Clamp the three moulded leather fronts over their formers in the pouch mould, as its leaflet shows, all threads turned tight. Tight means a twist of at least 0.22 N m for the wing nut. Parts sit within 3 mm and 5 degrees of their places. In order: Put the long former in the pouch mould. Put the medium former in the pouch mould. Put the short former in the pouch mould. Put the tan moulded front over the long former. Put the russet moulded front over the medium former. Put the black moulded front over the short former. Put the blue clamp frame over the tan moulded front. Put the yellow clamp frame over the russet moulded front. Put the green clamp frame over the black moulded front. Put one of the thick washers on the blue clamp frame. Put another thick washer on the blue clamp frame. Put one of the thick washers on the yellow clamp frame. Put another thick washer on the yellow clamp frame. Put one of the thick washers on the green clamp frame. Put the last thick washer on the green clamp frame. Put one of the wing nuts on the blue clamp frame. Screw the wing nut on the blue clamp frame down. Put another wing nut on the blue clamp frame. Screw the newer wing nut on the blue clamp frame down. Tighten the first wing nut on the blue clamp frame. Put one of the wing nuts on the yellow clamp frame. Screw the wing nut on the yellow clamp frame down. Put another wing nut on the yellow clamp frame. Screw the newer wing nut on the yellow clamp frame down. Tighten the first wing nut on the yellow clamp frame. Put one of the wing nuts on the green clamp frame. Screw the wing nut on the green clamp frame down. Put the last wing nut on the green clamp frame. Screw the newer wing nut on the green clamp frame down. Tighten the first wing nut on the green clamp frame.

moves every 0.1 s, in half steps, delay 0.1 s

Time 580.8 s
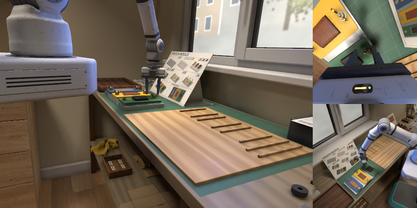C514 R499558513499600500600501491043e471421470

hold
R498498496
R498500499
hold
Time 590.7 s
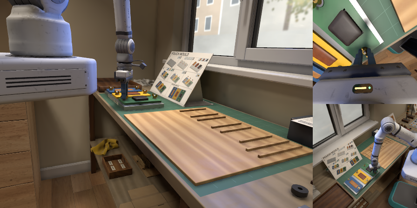C514 R466561495500600500474500403014e456412472

R500498500502606501500
R500498500502606501500
R500498500500598500500
R500498500500564500500
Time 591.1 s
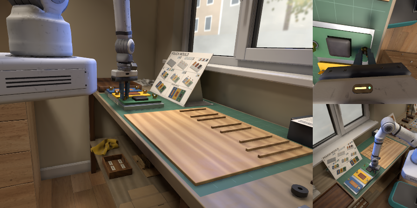C514 R466561495500600500416500446014e456412472

R500498500500528500500
hold
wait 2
R500498500501506498500
R500498500501506498517
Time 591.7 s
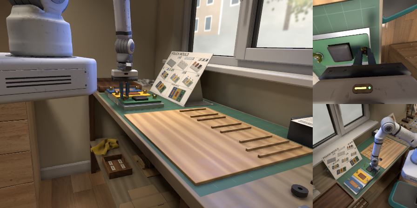C514 R466561495500600500408500462014e456412472

hold
hold
hold
hold
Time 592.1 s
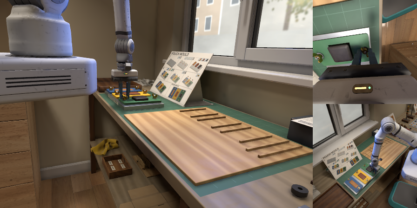C514 R466561495500600500407500463025e456412472

hold
hold
hold
R500470500500500500540
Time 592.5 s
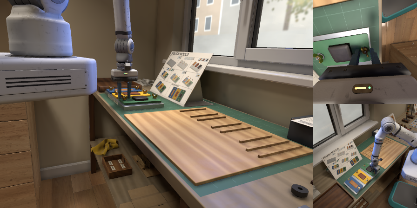C514 R466560495501600501407501464031e456412472

R500444500500494500540
R498438499500472500540
R498452499500450500540
R498460503499438502540
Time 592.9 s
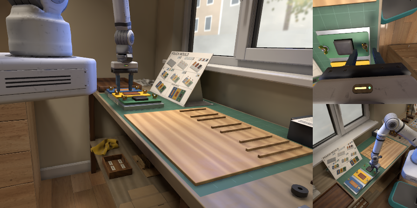C514 R466551495501600501412501452050e454405467

R495462506499436502535
R493460509500436500500
R491462511500436500500
R490462513500436500500
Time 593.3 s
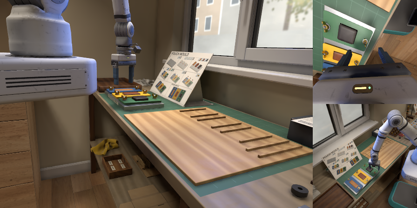C514 R465542496500600501443501418086e451399462

R486464515500436500500
R483468519498436499500
R480474523500438500500
R479478524500438500500
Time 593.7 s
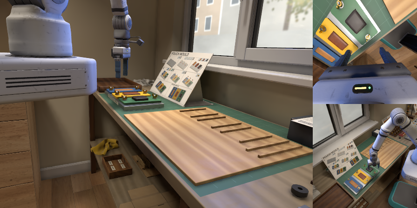C514 R462535500500600500487500401090e447395458

R478482526500436500500
R475484529500436500500
R476488527500442500500
R487492517500464500500
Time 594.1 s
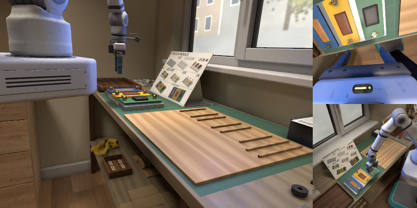C514 R457532506500600500532500405090e443394458

hold
R500500500500498500500
R500500500
hold
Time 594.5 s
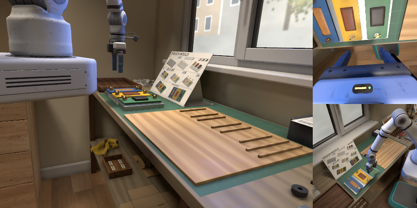C514 R456531507500600500542500409090e442394459

hold
hold
hold
hold
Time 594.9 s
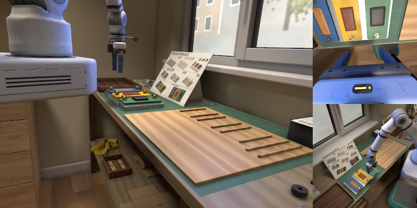C514 R456531507500600500542500409090e442394459

hold
hold
hold
hold
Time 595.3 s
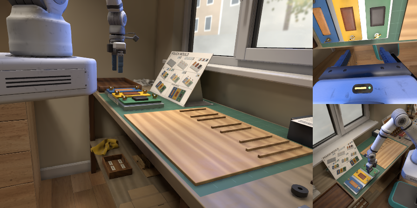C514 R456531507500600500542500409090e442394459

done
